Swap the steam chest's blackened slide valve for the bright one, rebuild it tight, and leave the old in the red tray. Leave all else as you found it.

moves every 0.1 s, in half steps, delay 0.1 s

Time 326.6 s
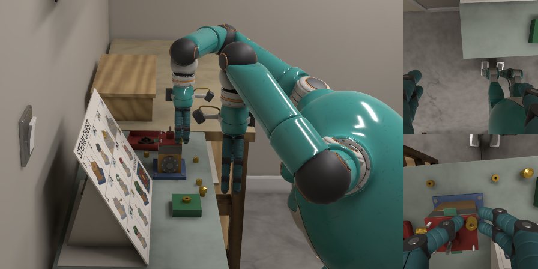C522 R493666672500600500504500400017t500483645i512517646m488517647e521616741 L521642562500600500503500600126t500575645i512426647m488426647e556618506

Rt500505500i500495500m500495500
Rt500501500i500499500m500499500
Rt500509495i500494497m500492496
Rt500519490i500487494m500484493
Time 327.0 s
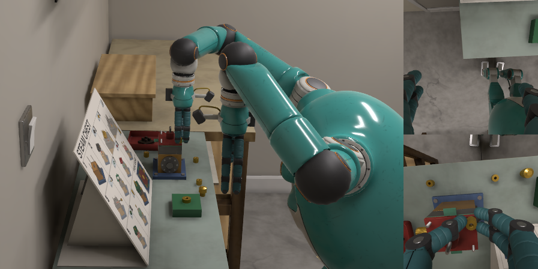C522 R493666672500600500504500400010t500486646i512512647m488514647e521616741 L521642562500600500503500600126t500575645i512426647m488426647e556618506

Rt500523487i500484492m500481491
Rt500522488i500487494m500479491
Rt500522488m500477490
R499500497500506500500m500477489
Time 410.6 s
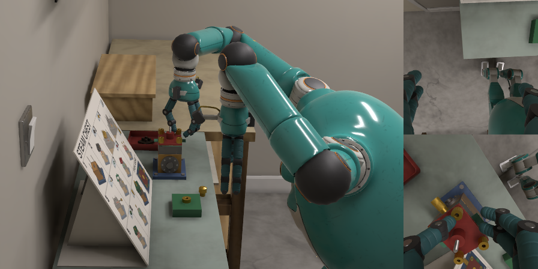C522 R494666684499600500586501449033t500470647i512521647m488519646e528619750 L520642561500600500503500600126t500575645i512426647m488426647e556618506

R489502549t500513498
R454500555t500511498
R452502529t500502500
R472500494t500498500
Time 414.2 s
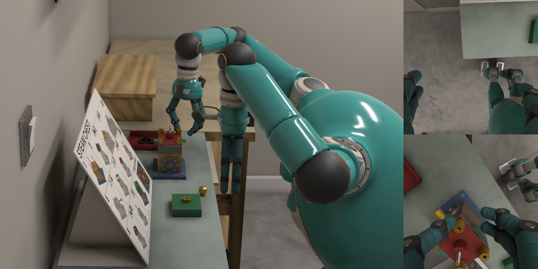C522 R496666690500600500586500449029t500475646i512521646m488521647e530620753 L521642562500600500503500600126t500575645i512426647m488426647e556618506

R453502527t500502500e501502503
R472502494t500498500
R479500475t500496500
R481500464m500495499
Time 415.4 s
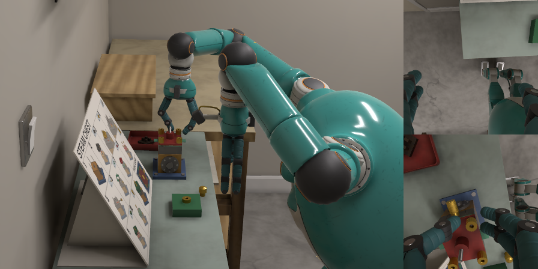C522 R491666690500600500599500486026t500478645i512521646m488521646e529622752 L520642562500600500503500600126t500575645i512426647m488426647e556618506

R500500500
hold
Rt500503500i500496500m500495500
Rt500504500i500495500
Rm500494500
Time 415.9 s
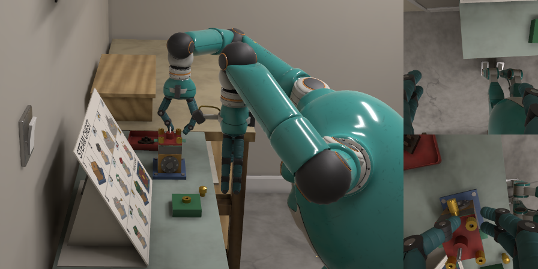C522 R491666690500600500599500488025t500478645i512521646m488520647e529622752 L521642562500600500503500600126t500575645i512426647m488426647e556618506

Rt500504500i500495500m500494500
Rt500504500i500495500m500494500
Rt500504500i500495500
Rt500504500i500495500m500499499
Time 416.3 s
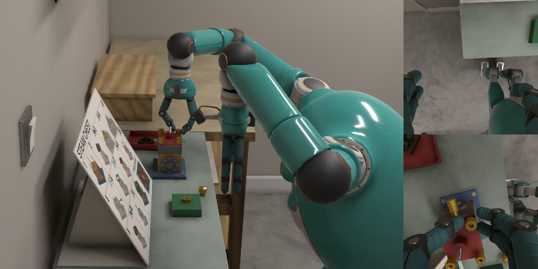C522 R491666690500600500599500488014t500483645i512515647m488514647e529622752 L521642562500600500503500600126t500575645i512426647m488426647e556618506

Rt500504500i500497500m500500499
Rt500504499i500497499m500493498
Rt500513494i500490495m500485494
Rt500515492i500488494m500482493
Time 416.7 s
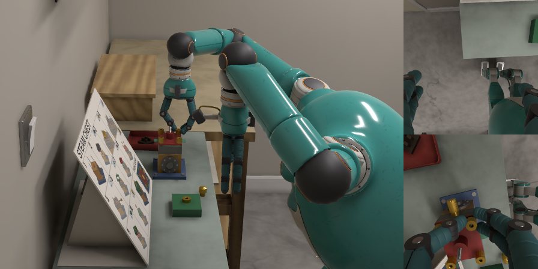C522 R491666690500600500599500488008t500486645i512510646m488514647e529622752 L521642562500600500503500600126t500575645i512426647m488426647e556618506

Rt500509496i500495498m500488496
R500500500500506500500t500507497i500500501
R503498499499540502500i500503502
R504498500499576502500
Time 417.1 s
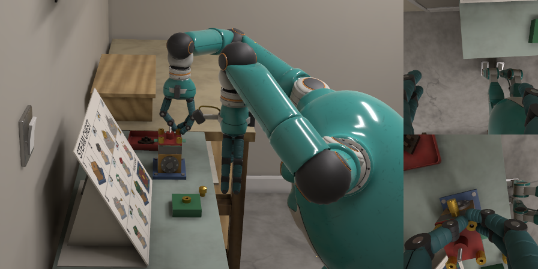C522 R491666690500600500599500486002t500488644i512502643m488513647e529622752 L521642562500600500503500600126t500575645i512426647m488426647e556618506

R504500497500590500500
R502500496500594500500m500487495e504486497
R502500496500596500500t500506498m500488496
R502500496502590501500t500507497m500486495
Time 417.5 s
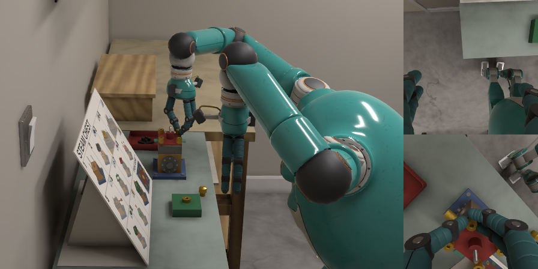C522 R492666689500600500572500430003t500488644i512504644m488514648e530620753 L521642562500600500503500600126t500575645i512426647m488426647e556618506

R503500499502556501500t500505498i500501501m500488496
R500500500500520500500
Ri500501500
Rt500506497i500500499m500487495
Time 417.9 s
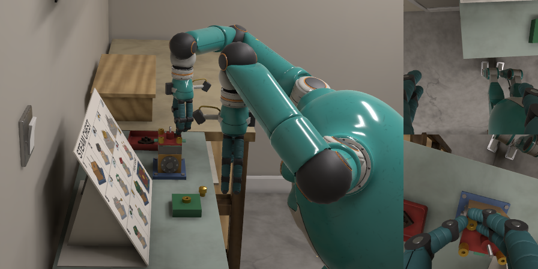C522 R492666689500600500536500407004t500488645i512504644m488514648e530619752 L521642561500600500503500600126t500575645i512426647m488426647e557618506

Rt500505498i500499499m500490496
Rt500502499i500500501m500496499
Rt500499500i500501501m500501500
Rt500498500i500503501m500502500
Rt500496500i500504500m500503500
Rt500495500i500505500m500504499
Rt500493501i500512501m500507499
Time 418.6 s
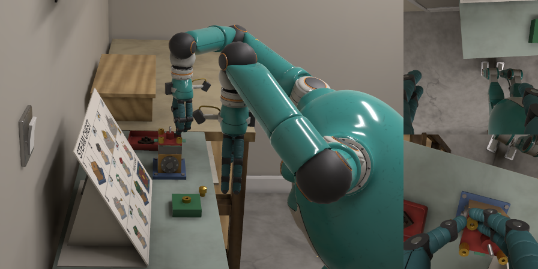C522 R492666689500600500536500407009t500486645i512506645m488516648e530619752 L521642562500600500503500600126t500575645i512426647m488426647e557618506

Ri500512502m500505499
Rm500502500
Rt500498500i500505501
R500498500m500499499
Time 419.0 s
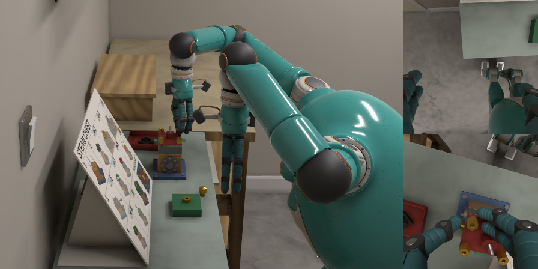C522 R492666689500600500536500407023t500479645i512518646m488522647e530619752 L521642562500600500503500600126t500575645i512426647m488426647e557618506

R500490500i500502500
R500480500
R500476500
R500480500
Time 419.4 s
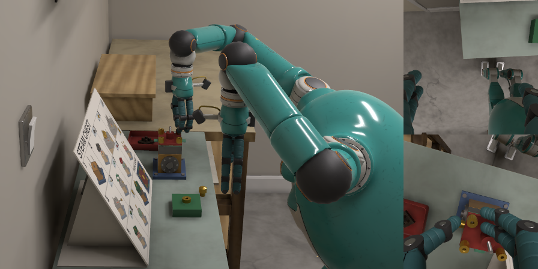C522 R492664689500600500536500407025t500478645i512521646m488521646e530618752 L521642562500600500503500600126t500575645i512426647m488426647e557618506

R501488498
hold
R500500500
hold
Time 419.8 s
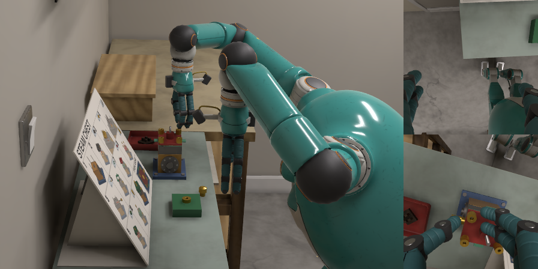C522 R492661689500600500536500407026t500478645i512521646m488521646e530617752 L521642562500600500503500600126t500575645i512426647m488426647e557618506

R499500497500498500500t500495500i500505500m500505500
R501494485500492500500t500487500i500513500m500513500
R504486468500482500500t500479500i500521500m500521500e485488478
R505478444500470500500t500475500i500525500m500526500e474480461
R506474426500460500500t500479500i500521500m500521500
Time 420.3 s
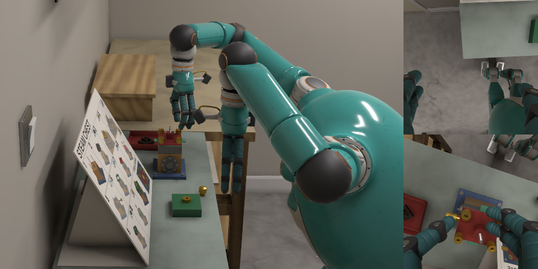C522 R492660686500600500543500410048t500466645i512532647m488532646e528616749 L521642562500600500503500600126t500575645i512426647m488426647e556618506

R507478424500460500500
R506488430500464500500m500506500
R506506435500466500500
R508524436498464499500
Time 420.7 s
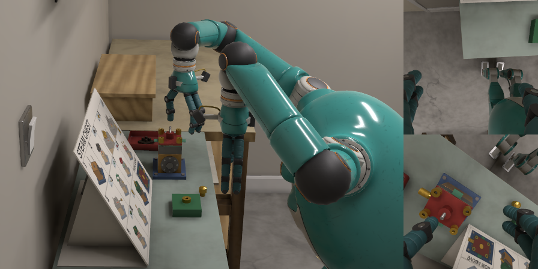C522 R494655670500600500567500425089t500446646i512552647m488552647e520614737 L521642562500600500503500600126t500575645i512426647m488426647e556618506

R507540429498460499500e467510448
R508548418500456500500
R508550413499454502500
R510550414497454501500
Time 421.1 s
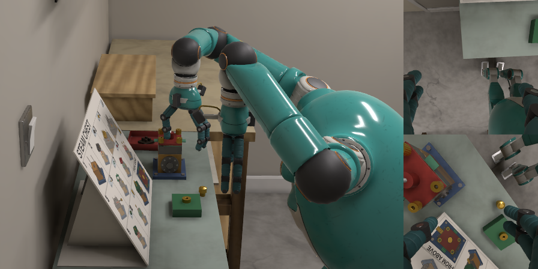C522 R495663654500600501586500449090t500446645i512553647m488553647e512616725 L521642562500600500503500600126t500575645i512426647m488426647e556618506

R510550414498454499500
R509550416500454500500e475524420
R507546420499456502500e482522429
R508540427497460501500e487522436
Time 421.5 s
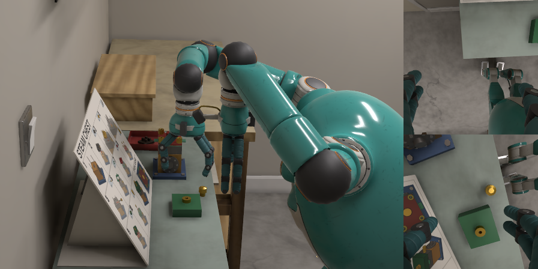C522 R497674635501600501598500482090t500446645i512553647m488553647e505622708 L521642562500600500503500600126t500575645i512426647m488426647e556618506

R506532447498470499500
R504520468500482500500
R501510485499492502500
hold
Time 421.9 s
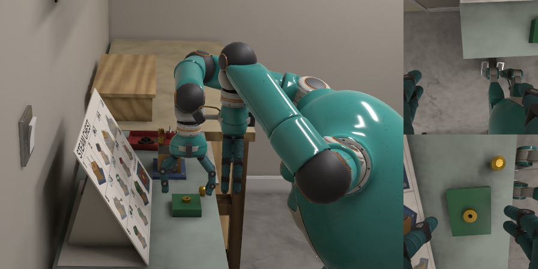C522 R498681622501600501600499506090t500446645i512553647m488553647e503626697 L521642562500600500503500600126t500575645i512426647m488426647e556618506

R500500500
R500500500500500500500
R500502500
R501518503
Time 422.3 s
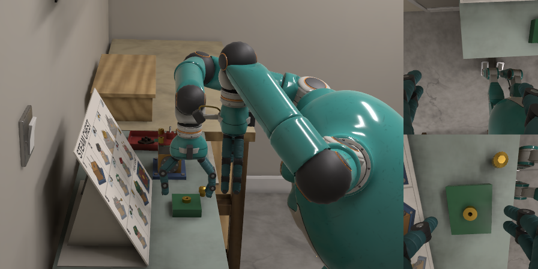C522 R499682622500600500600500507090t500446645i512553647m488553647e503627696 L521642562500600500503500600126t500575645i512426647m488426647e556618506

R503536504
R503538504
R501530503
R500518500
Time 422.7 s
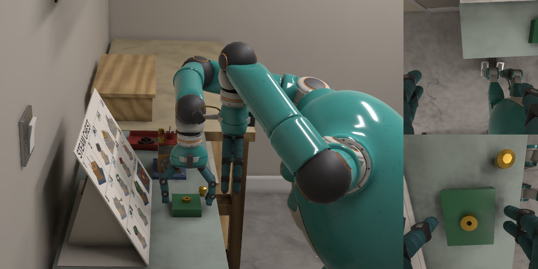C522 R499688622500600500600500507090t500446645i512553647m488553647e502630697 L521642562500600500503500600126t500575645i512426647m488426647e556618506

hold
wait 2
Rt500510500i500492500m500492500
Rt500514500i500488500m500488500
Ri500488500m500488500
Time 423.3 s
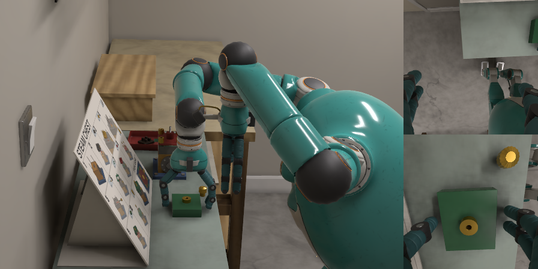C522 R499690622500600500600500507087t500447646i512551647m488552647e502631697 L521642562500600500503500600126t500575645i512426647m488426647e556618506

Ri500488500m500488500
Rt500491500i500493500m500488500
Rt500497500i500498500m500498500
Rt500506499i500497499m500498499
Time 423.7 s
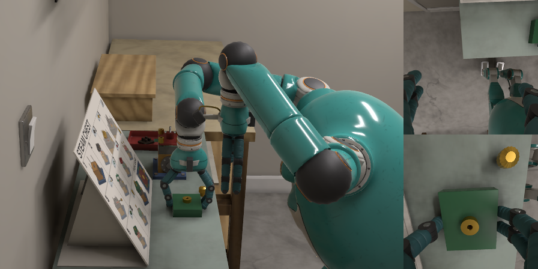C522 R499690622500600500600500507068t500454646i512540647m488539647e502631697 L521642562500600500503500600126t500575645i512426647m488426647e556618506

Rt500513500i500493499m500494499
Rt500511500m500492499
Rt500513499i500486498m500486498
R501490503
R500474504
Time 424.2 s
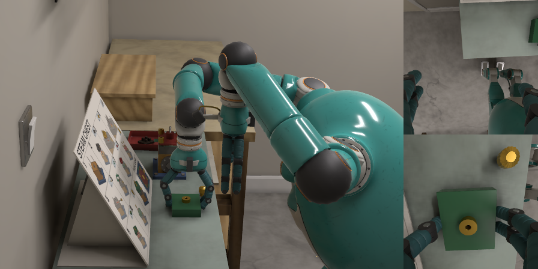C522 R499690622500600500600500507066t500455646i512538647m488538647e502631697 L521642562500600500503500600126t500575645i512426647m488426647e556618506

R495458513t500514498i500488498
R492448532e508470532
R487444554e511470551
R483440573e516470568
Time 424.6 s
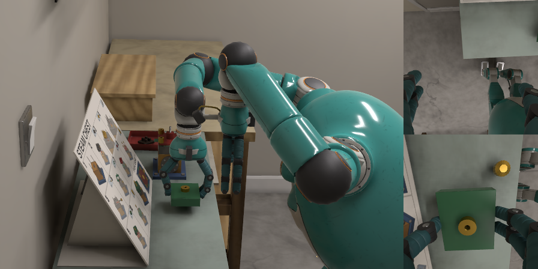C522 R498682626500600500600500507066t500454645i512537646m488537647e503627700 L521642561500600500503500600126t500575645i512426647m488426647e556618506

R481438585e520474577
R477434588e525474580
R477438588e527478572
R478438586501500498500e530480566
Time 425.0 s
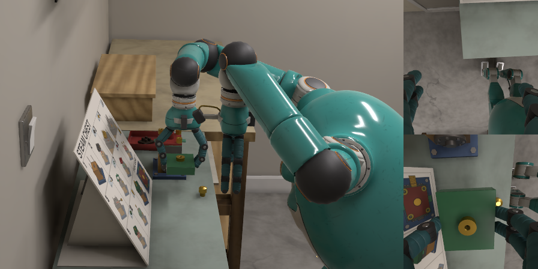C522 R494669644499600500600501507066t500454645i512537646m488537647e507621717 L521642562500600500503500600126t500575645i512426647m488426647e557618506

R478442586e532482563
R478448586e532486558
R482464579e528494549
R485486569e525502546
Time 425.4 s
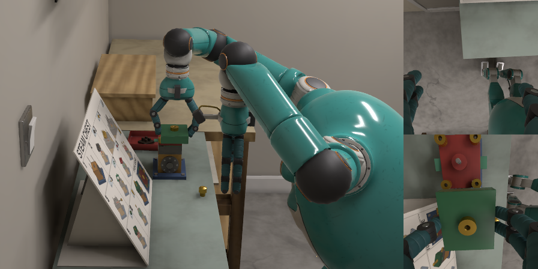C522 R489656663500600499600500507066t500454645i512537646m488537647e514617731 L521642562500600500503500600126t500575645i512426647m488426647e557618506

R485500558
R488506543
R495506527
R499502511
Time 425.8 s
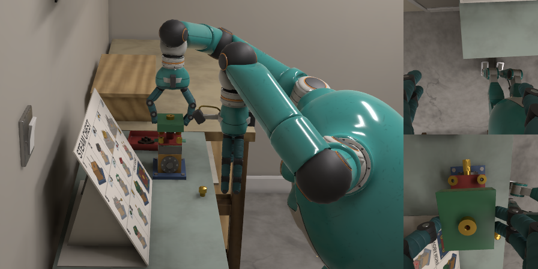C522 R486655676500600500600500507066t500454645i512537646m488537647e519619739 L521642562500600500503500600126t500575645i512426647m488426647e557618506

R499500502
hold
hold
R502502508
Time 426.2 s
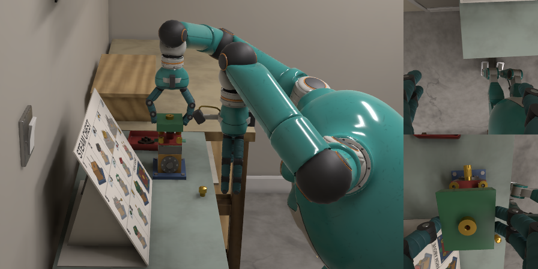C522 R486656677500600500600500507066t500454645i512537646m488537647e519619740 L521642562500600500503500600126t500575645i512426647m488426647e557618506

R502508517
R501516514
R502522505
R500522500
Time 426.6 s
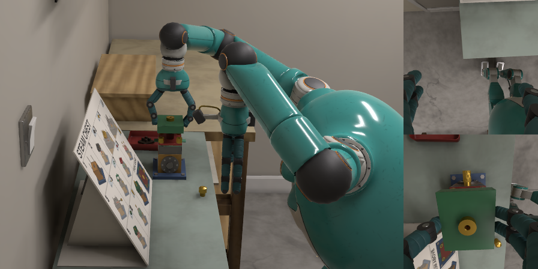C522 R486658680500600500600500507066t500454645i512537646m488537647e520620743 L521642562500600500503500600126t500575645i512426647m488426647e557618506

R500516500
R500512500
R500508500
R500506500
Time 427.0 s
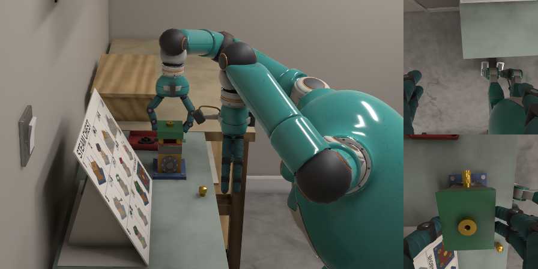C522 R486662680500600500600500507066t500454645i512537646m488537647e520622743 L521642562500600500503500600126t500575645i512426647m488426647e557618506

R500506500
hold
hold
hold
R501504498
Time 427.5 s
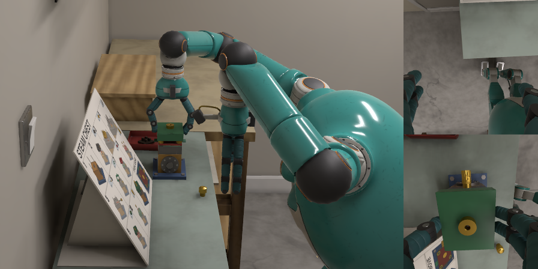C522 R486663680500600500600500507066t500454645i512537646m488537647e520623744 L521642562500600500503500600126t500575645i512426647m488426647e557618506

R501512498
R500516500
R500514500
hold
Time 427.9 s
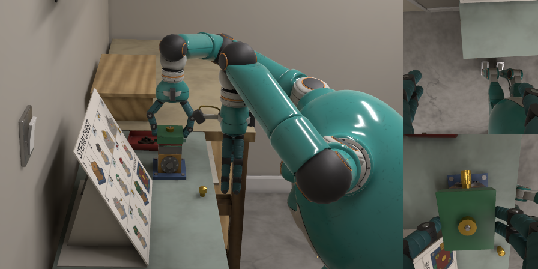C522 R486666680500600500600500507066t500454645i512537646m488537647e520624744 L521642562500600500503500600126t500575645i512426647m488426647e557618506

hold
R500502500t500511500i500492499m500491499
Rt500504500i500497500m500497500
Rt500499500i500501500m500501500
Rt500498500i500502500m500502500
Rt500497500i500503500m500503500
Rt500496500i500504500m500504500
Rt500490500i500514500m500514500
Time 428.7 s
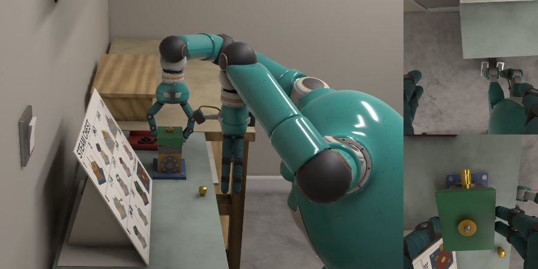C522 R486666680500600500600500507070t500451645i512539646m488539647e520625744 L521642562500600500503500600126t500575645i512426647m488426647e557618506

Rt500494500
Rt500498500
hold
hold
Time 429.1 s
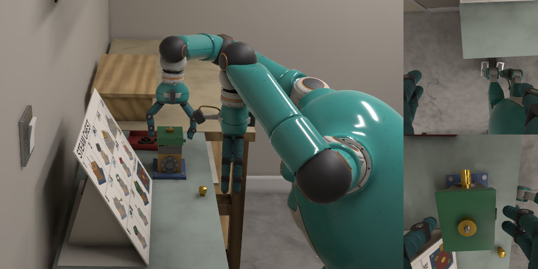C522 R486667680500600500600500507090t500444645i512552647m488552647e520625744 L521642562500600500503500600126t500575645i512426647m488426647e557618506

hold
R500498500
R500488500e502488496
R500474500
R500466500
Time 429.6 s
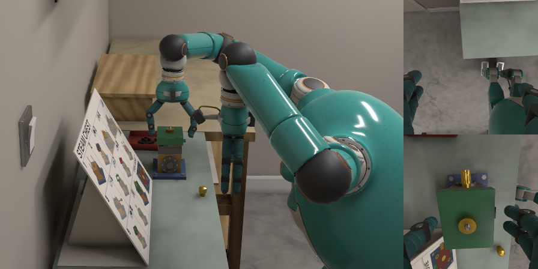C522 R486665680500600500600500507090t500446645i512553646m488553647e520624744 L521642562500600500503500600126t500575645i512426647m488426647e556618506

R500462500
R500466500
R500474500
R500486500
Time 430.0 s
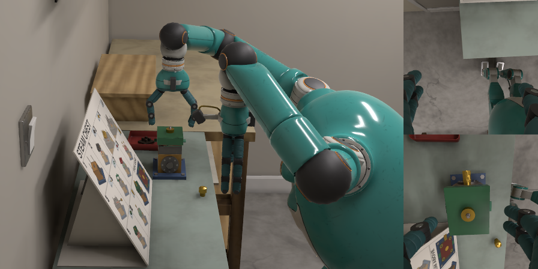C522 R486657680500600500600500507090t500446645i512553646m488553647e520620743 L521642562500600500503500600126t500575645i512426647m488426647e556618506

hold
hold
hold
R509506484500496500500t500510500i500491500m500492500
R521514466500490500500t500514500i500488500m500488500
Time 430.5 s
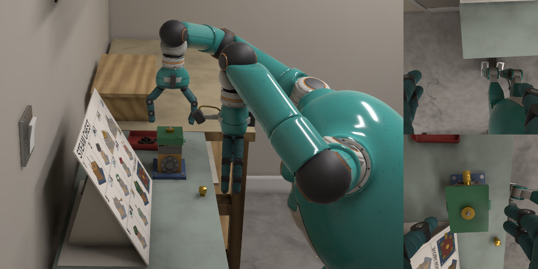C522 R486656680500600500600500507090t500446645i512553646m488553647e520620742 L521642562500600500503500600126t500575645i512426647m488426647e556618506

R533520443500482500500i500488500m500488500e481498472
R541526429500476500500i500488500m500488500e478496465
R544540424500476500500t500503500i500488500m500488500
R543552425500478500500t500503500i500488500m500488500
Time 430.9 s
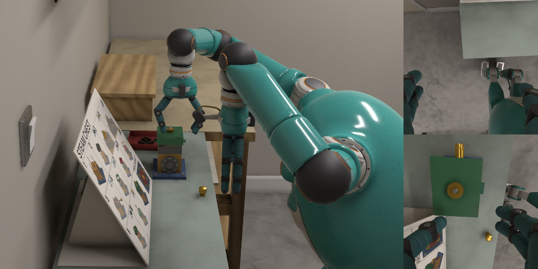C522 R493660668500600500598500519064t500459645i512540646m488540647e517620737 L521642562500600500503500600126t500575645i512426647m488426647e556618506

R543560430498478499500t500510500i500488500m500488500
R542562432498478499500t500512500i500495500m500495500
R540560435498480499500t500512500i500495500m500495500
R535554439498482499500t500501500
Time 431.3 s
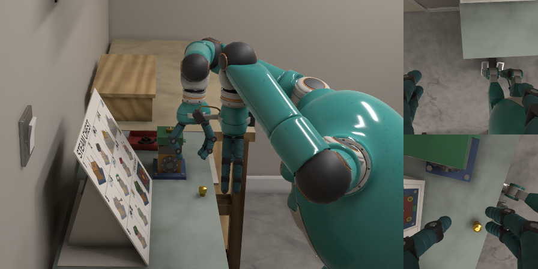C522 R502673653500600501593500536043t500467645i512527647m488527647e509625726 L521642562500600500503500600126t500575645i512426647m488426647e556618506

R527542455500484500500t500504499i500492499m500492499e483512459
R519528469499490502500t500501500i500499500m500499500e490506472
R509512484497496501500t500507499i500497499m500497499
Rt500502500i500502500m500502500
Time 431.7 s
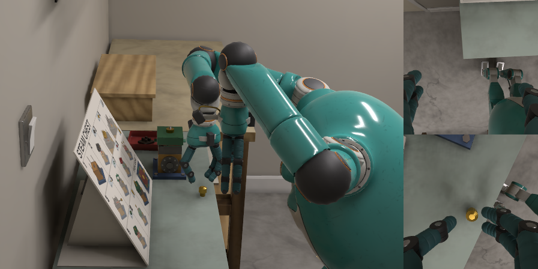C522 R508682642499600500589500546032t500473645i512522646m488522646e505628716 L521642562500600500503500600126t500575645i512426647m488426647e556618506

R499500502
Rt500499501i500502501
hold
hold
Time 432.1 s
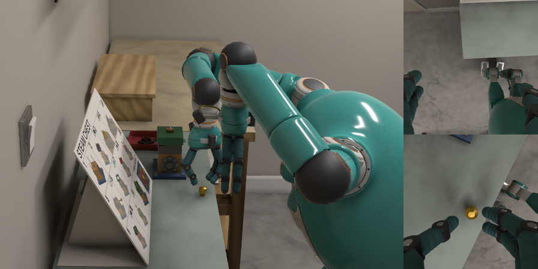C522 R508683642500600500589500546032t500475645i512524646m488523646e505629716 L521642562500600500503500600126t500575645i512426647m488426647e556618506

R497514501
R497528501
R499530502
R500524500
